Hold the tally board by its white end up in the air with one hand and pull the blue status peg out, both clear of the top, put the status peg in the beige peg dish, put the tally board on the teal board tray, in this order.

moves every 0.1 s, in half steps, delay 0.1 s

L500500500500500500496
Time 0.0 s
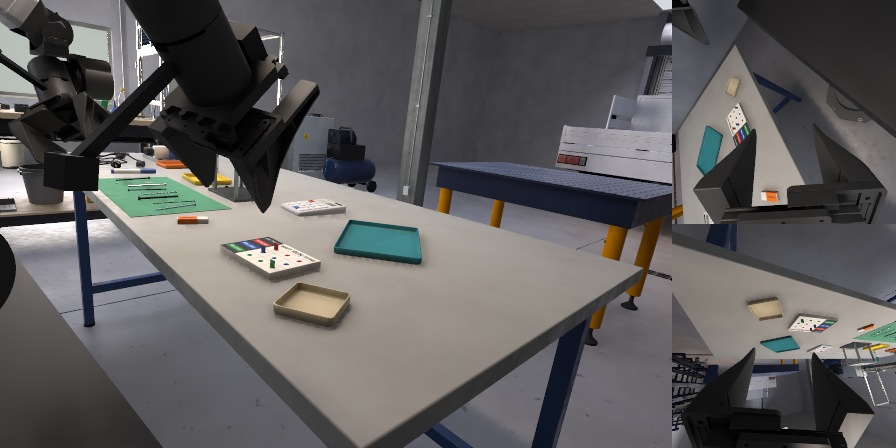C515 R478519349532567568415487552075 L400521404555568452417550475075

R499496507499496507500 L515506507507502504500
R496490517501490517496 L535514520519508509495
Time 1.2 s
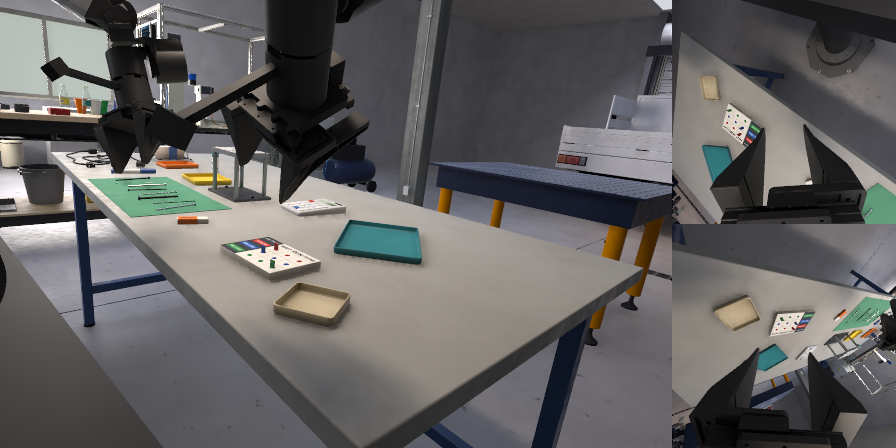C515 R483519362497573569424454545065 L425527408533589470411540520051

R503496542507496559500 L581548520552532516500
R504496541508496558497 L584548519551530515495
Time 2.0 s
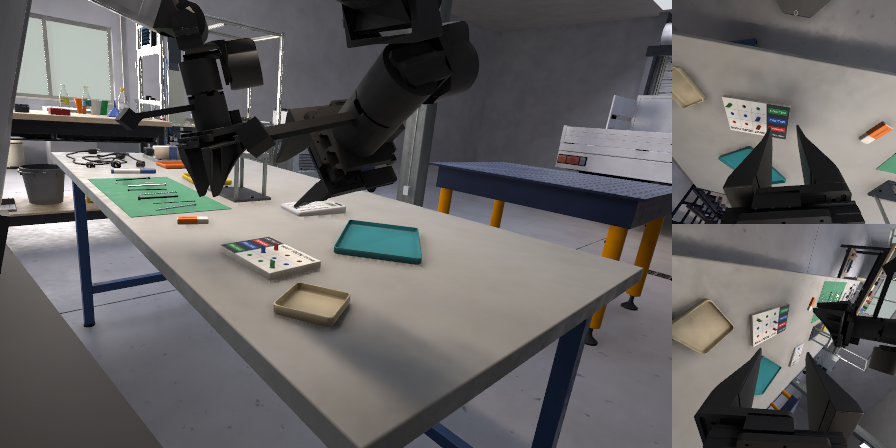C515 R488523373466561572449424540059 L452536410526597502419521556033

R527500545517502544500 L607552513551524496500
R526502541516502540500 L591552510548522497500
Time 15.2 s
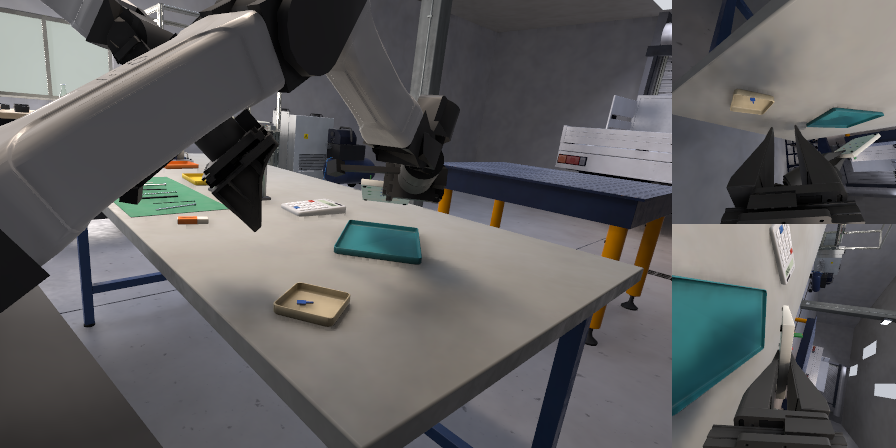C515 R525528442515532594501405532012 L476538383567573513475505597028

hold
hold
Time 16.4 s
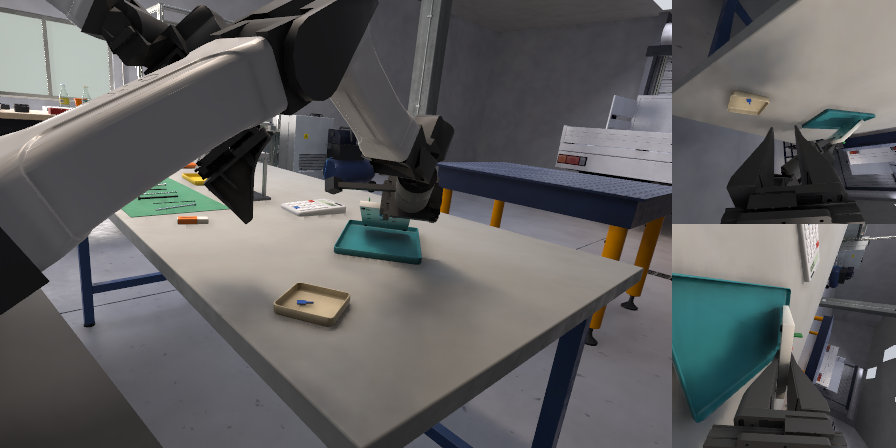C515 R526540442518543589503410543019 L474537384566574514474505596028

R506526505488508495500
R505520504485512493505
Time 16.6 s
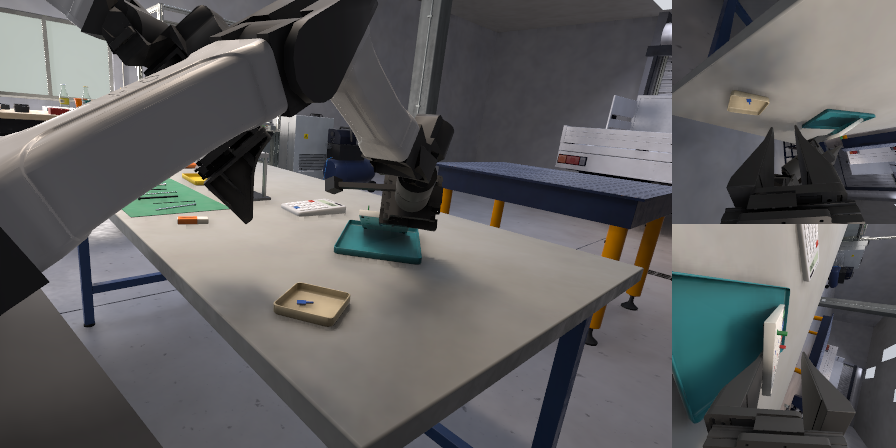C515 R526539443518542589502410543055 L474537384566574514474505596028

R505498507485516490500
R505474510485520487500
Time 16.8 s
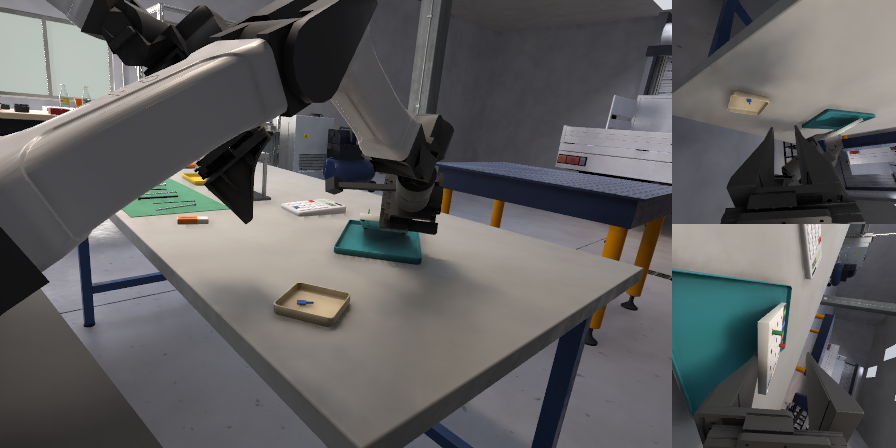C515 R527540443520544587503411545060 L474537384566574514474505596028

R506464511485522484500
R506462511483522483500
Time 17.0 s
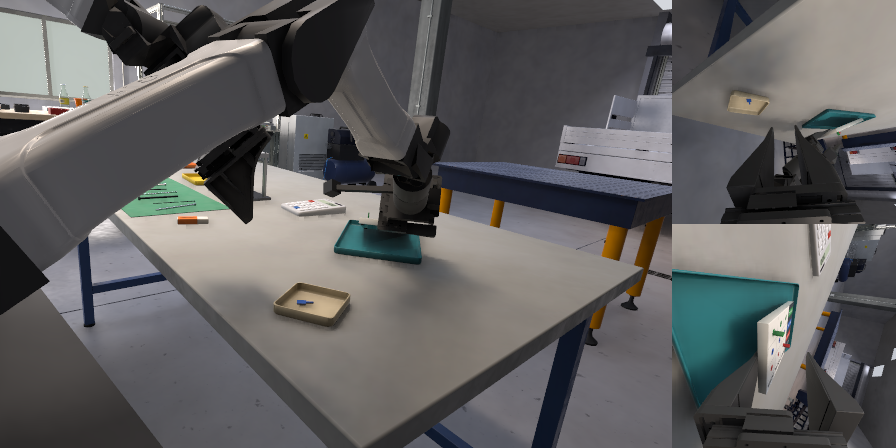C515 R527542443523548585504413548060 L474537384566574514474505596028

R509476508480522483500
R510496506476522485500
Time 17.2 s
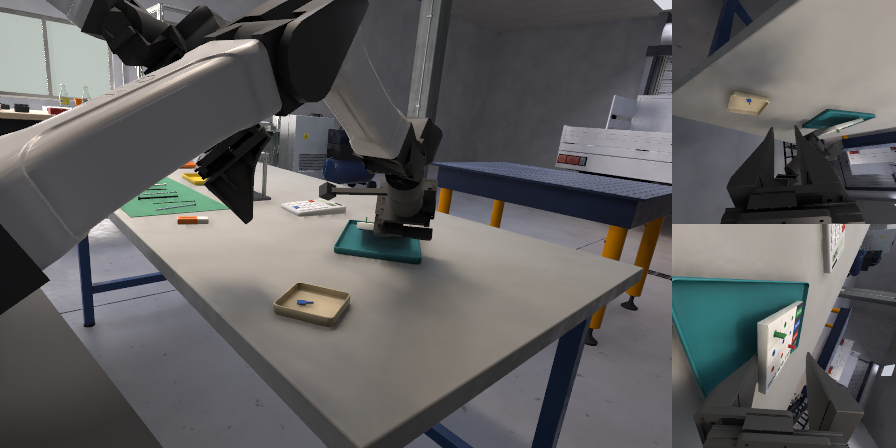C515 R526545442528553580505416553060 L474537384566574514474505596028

R506516505475520486500
R502534504474518488500
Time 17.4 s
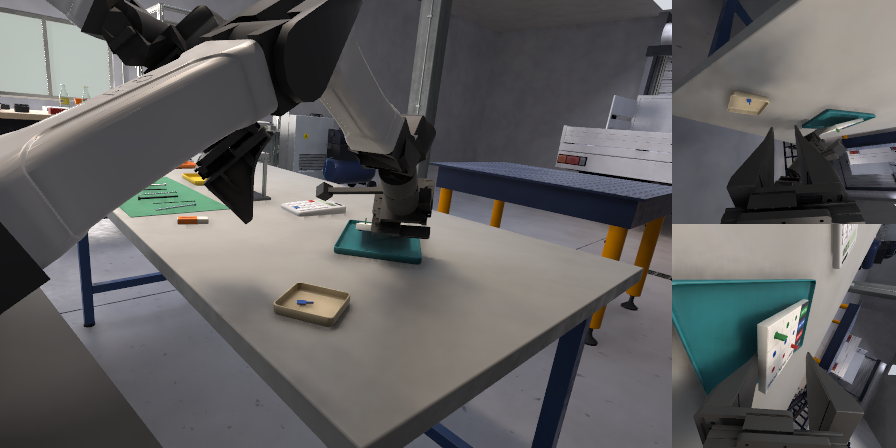C515 R526545443531555577506418556060 L474537384566574514474505596028

R499540504477514490500
R497544503477512493500
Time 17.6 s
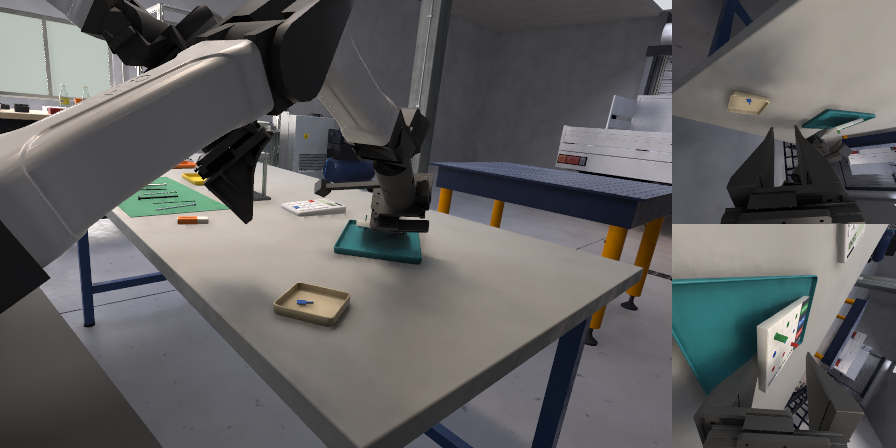C515 R527544443537558573506420560060 L474537384566574514474505596028

R494546500
hold
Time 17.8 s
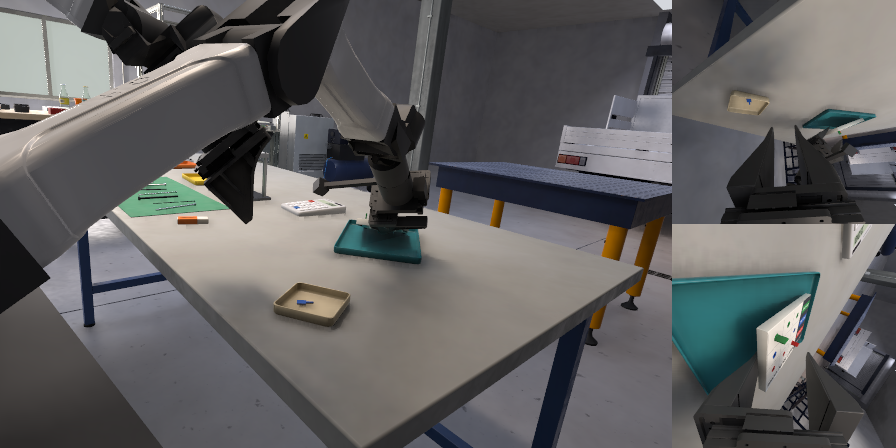C515 R527545444541559569506422563060 L474537384566574514474505596028

hold
R497520503494502498500
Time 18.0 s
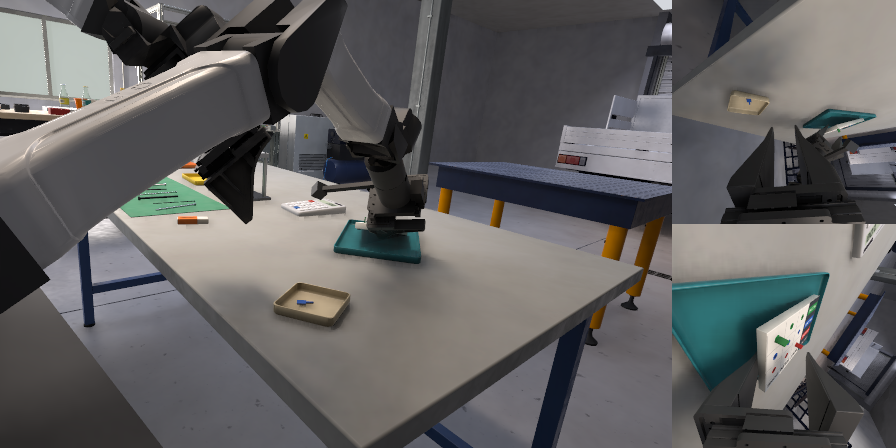C515 R527548443542562566507425566060 L474537384566574514474505596028

hold
hold
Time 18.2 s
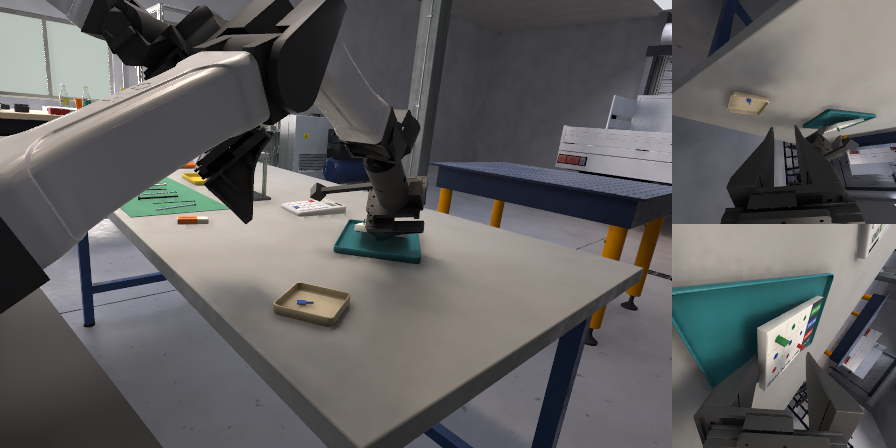C515 R526548443542563565508426566060 L474537384566574514474505596028

R513478500507502492500
R521448494512500489500
R516446485515500489500
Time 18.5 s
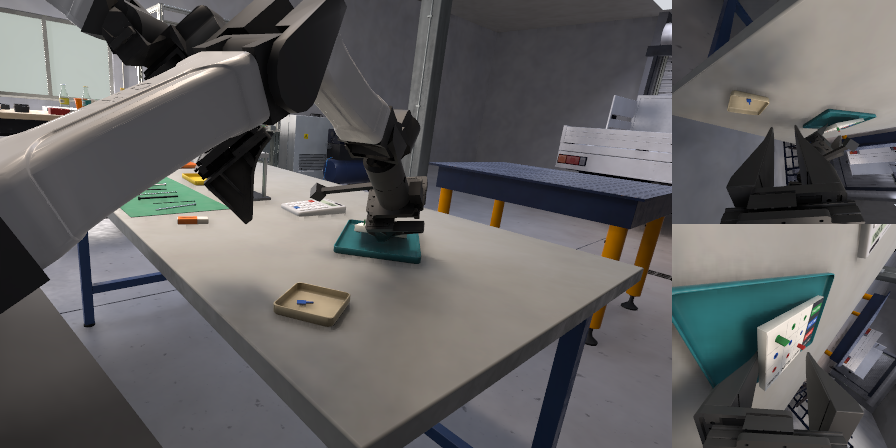C515 R527548443542563565508426566060 L474537384566574514474505596028

R507448477515496492500
R502438473515496492500
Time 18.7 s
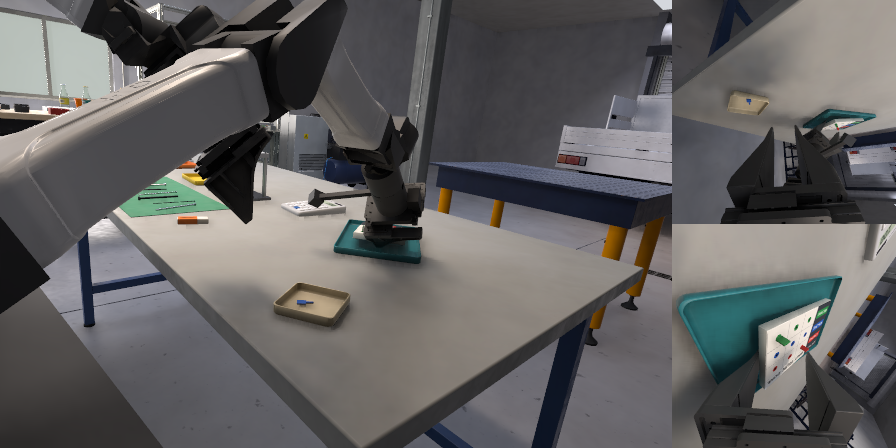C515 R527550441542563565508426567060 L474537384566574514474505596028

R504444471512496495500
R504450471511496494500
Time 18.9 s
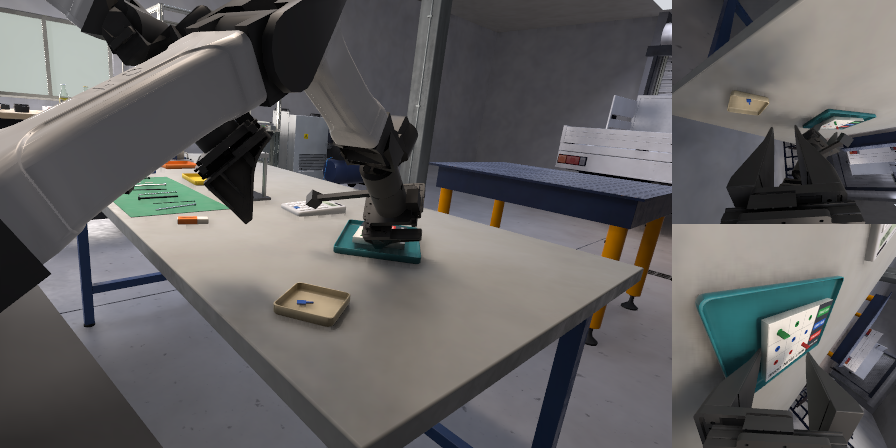C515 R526550439542563565508426567060 L474537384566574514474505596028

R502454476510496495500
hold
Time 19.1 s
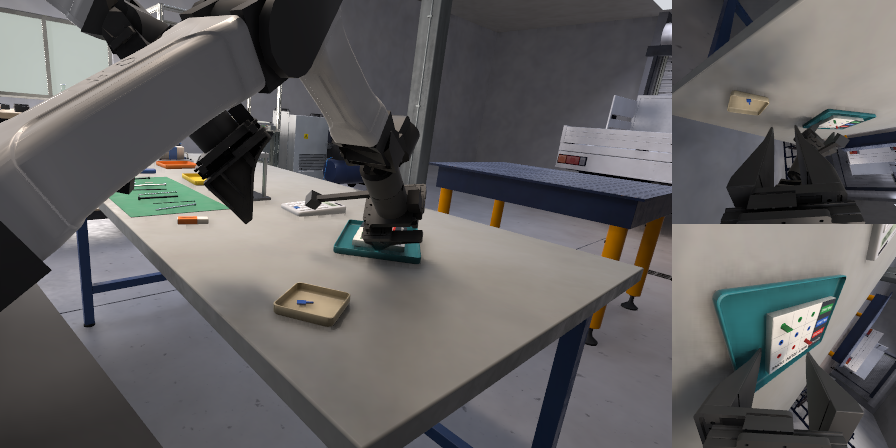C515 R526550435542563565508426567060 L474537384566574514474505596028

R504454495
hold
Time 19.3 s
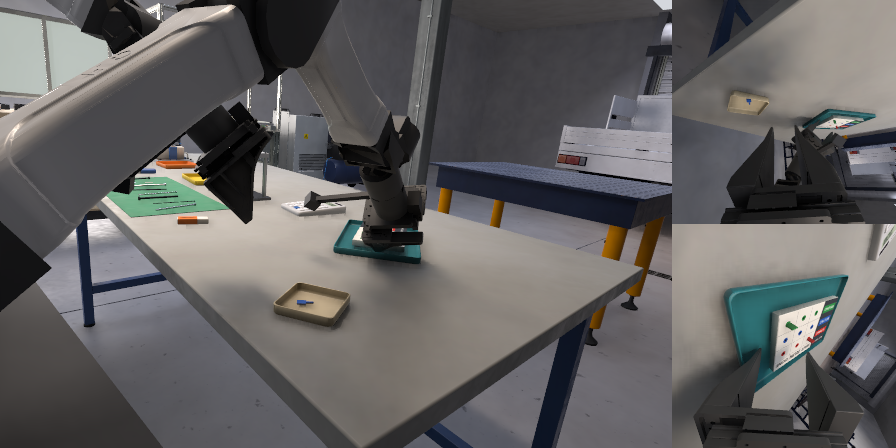C515 R526551434542563565508426567060 L474537384566574514474505596028

hold
R499454492504496498500
R494450479499496502500
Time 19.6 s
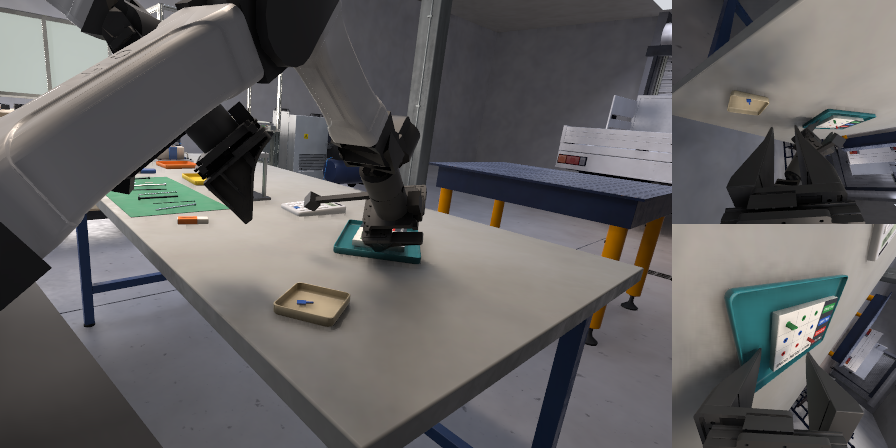C515 R526551434542563565508426567060 L474537384566574514474505596028

R489436467
R485418456
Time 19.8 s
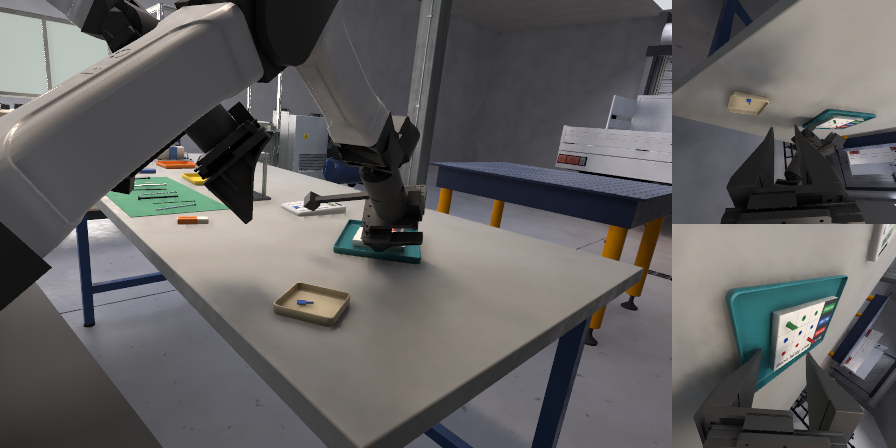C515 R525550434542563565508426567060 L474537384566574514474505596028

R477402443
R473394437
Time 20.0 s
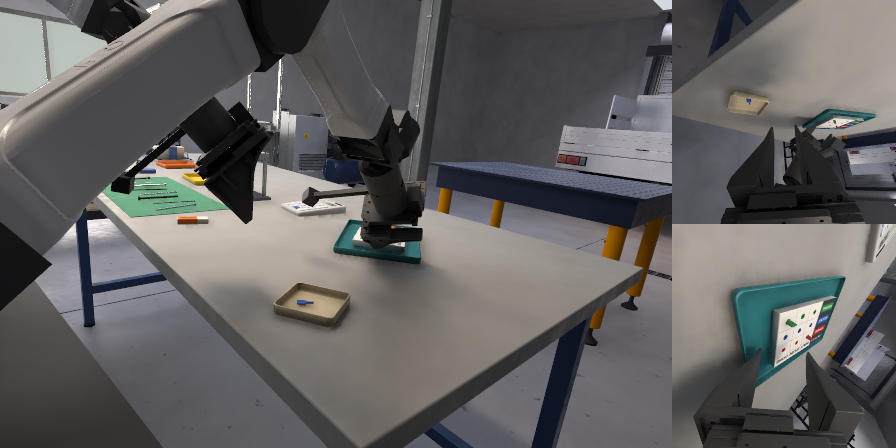C515 R524548431541564565508427568060 L474537384566574514474505596028

R467396432
R462408428500496500500
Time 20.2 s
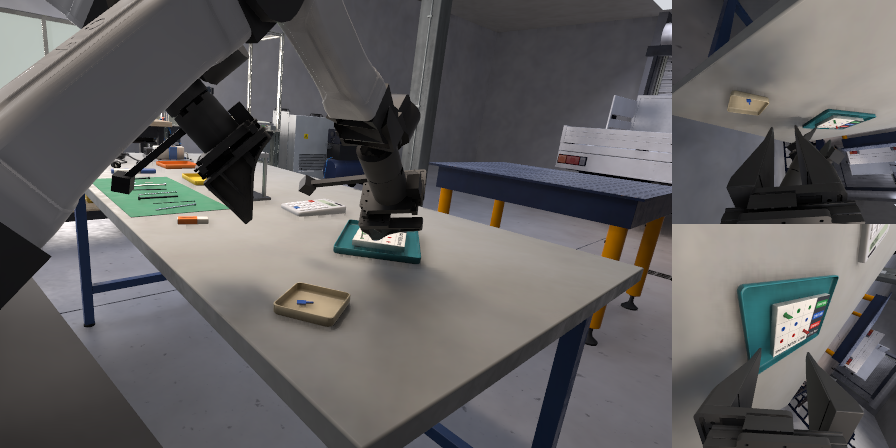C515 R523542428541564565508427568060 L474537384566574514474505596028

R461424429
R463442433
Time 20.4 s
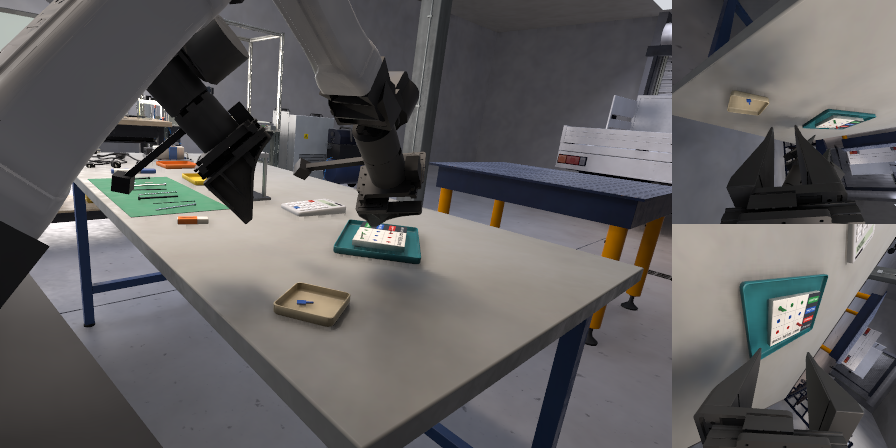C515 R521534423542563565508426567060 L474537384566574514474505596028

R471462448
hold
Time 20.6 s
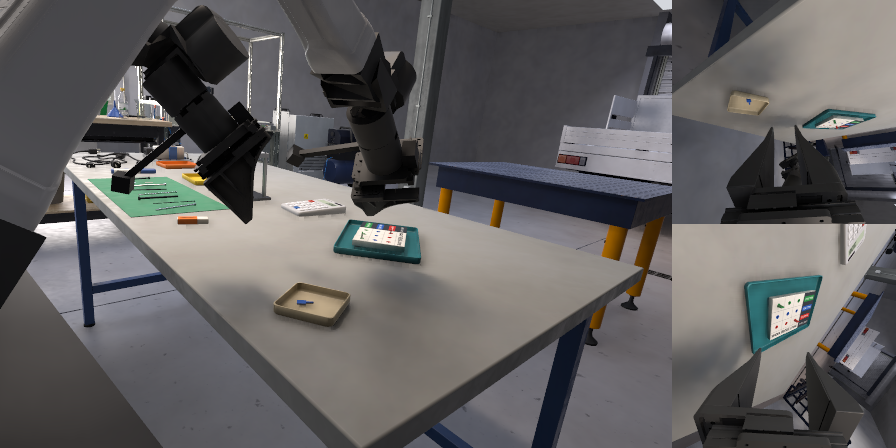C515 R518530419542563566508426567060 L474537384566574514474505596028

hold
hold
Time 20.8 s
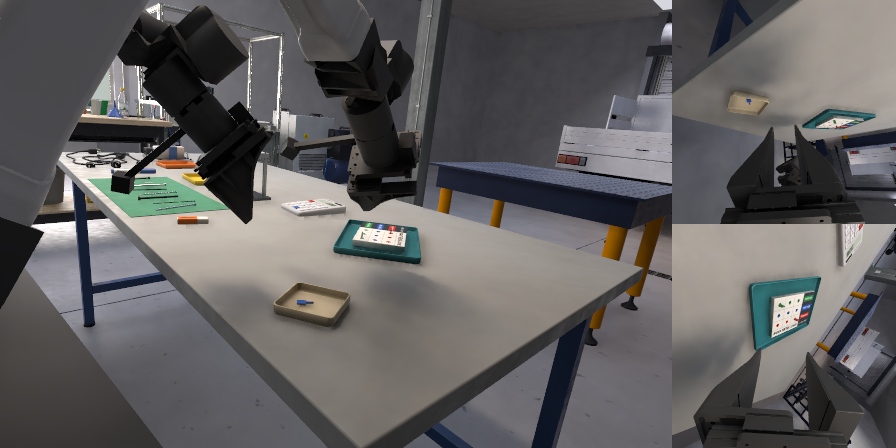C515 R517528417542563565508426567060 L474537384566574514474505596028

hold
hold
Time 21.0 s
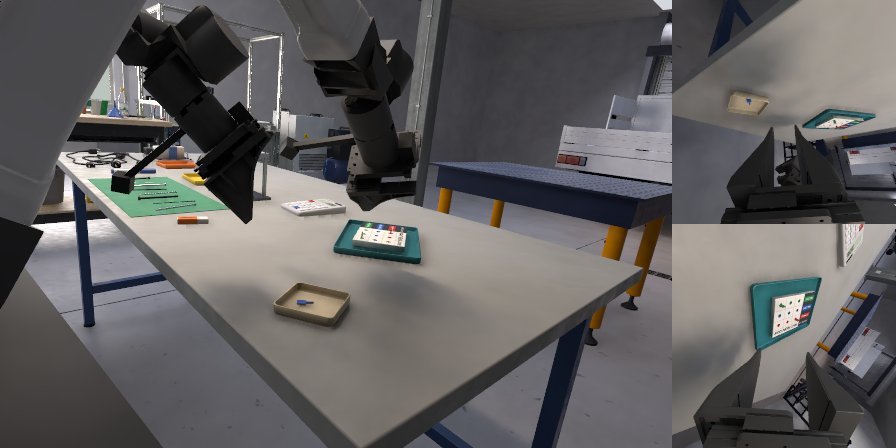C515 R516528417541564565508426567060 L474537384566574514474505596028

hold
hold
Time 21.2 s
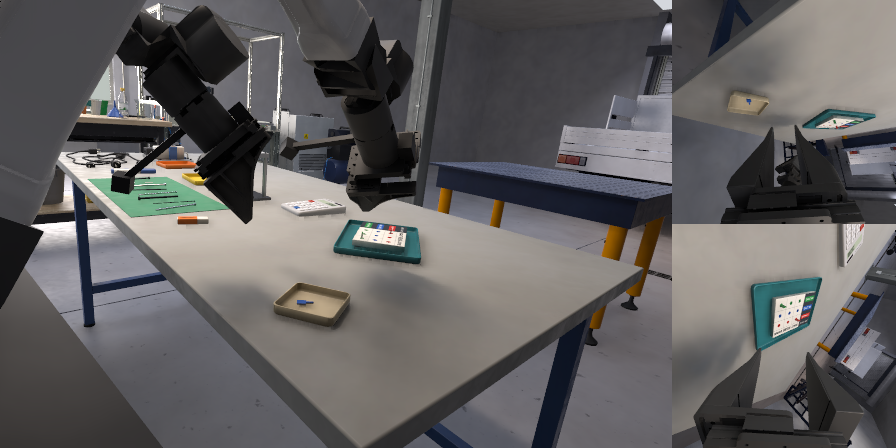C515 R516528417541564565508426567060 L474537384566574514474505596028

hold
hold
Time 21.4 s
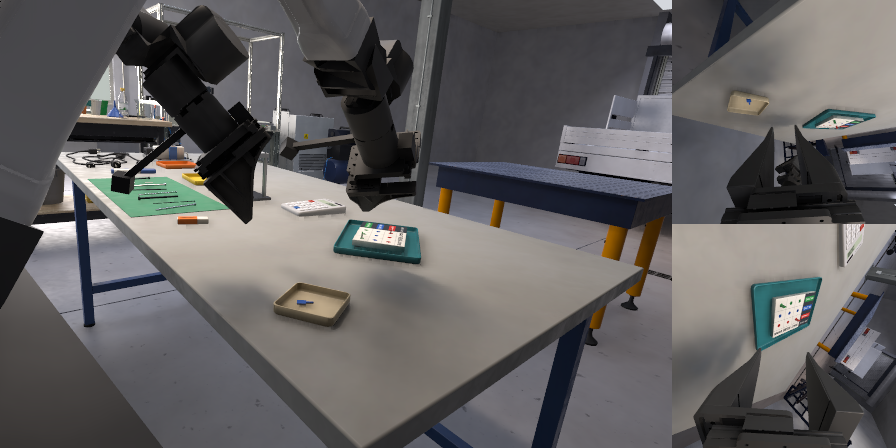C515 R516528417541564565508426567060 L474537384566574514474505596028

hold
hold
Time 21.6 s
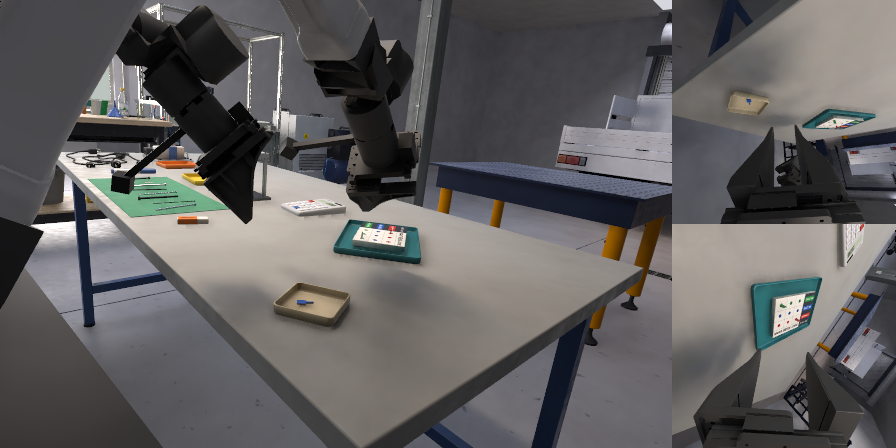C515 R516528417541564565508426567060 L474537384566574514474505596028

hold
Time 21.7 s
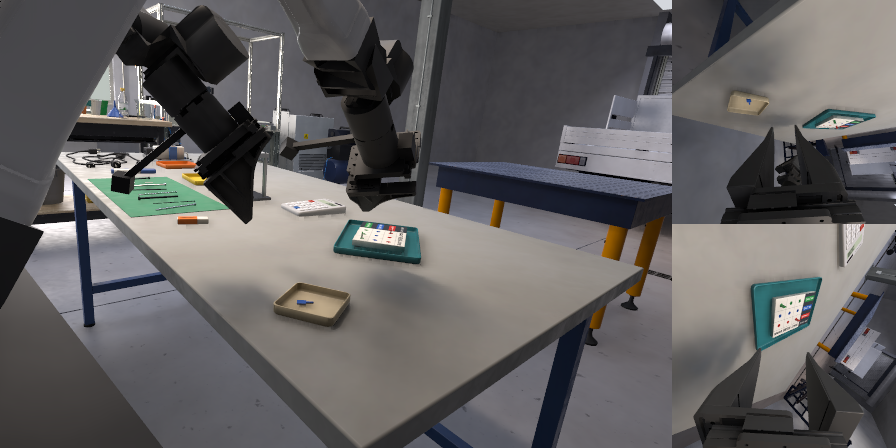C515 R516528417541564565508426567060 L474537385566574514474505596028

hold
hold
hold
hold
hold
hold
hold
hold
hold
hold
hold
hold
hold
hold
hold
hold
hold
hold
hold
hold
hold
hold
hold
hold
hold
hold
hold
hold
hold
hold
hold
hold
hold
hold
hold
hold
hold
hold
hold
hold
hold
R493488486
hold
hold
hold
hold
hold
hold
hold
hold
hold
hold
hold
R493488486
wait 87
done
